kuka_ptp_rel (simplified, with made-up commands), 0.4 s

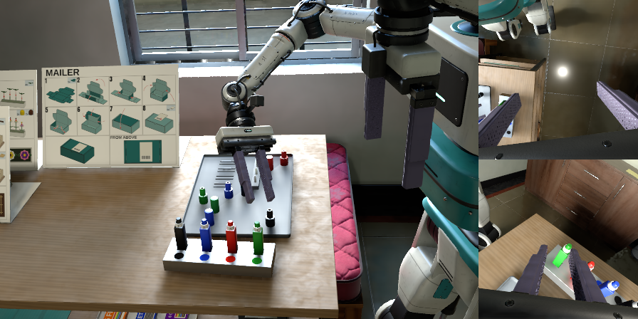R joints 88 58 -114 94 -28 51 -110, 445 -139 920, -5 82 -56, 96 21 21, 37. L joints 152 48 -112 114 -43 99 -118, 310 207 1200, 0 0 -100, 0 100 0, 128. Torso joints 381. Base. Camera 599 831 1591, -10 -86 -51, -99 16 -7

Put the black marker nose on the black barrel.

R: PTP_REL {A1 9.65, A2 -2.13, A3 -5.27, A4 4.00, A5 -14.81, A6 2.05, A7 8.51}
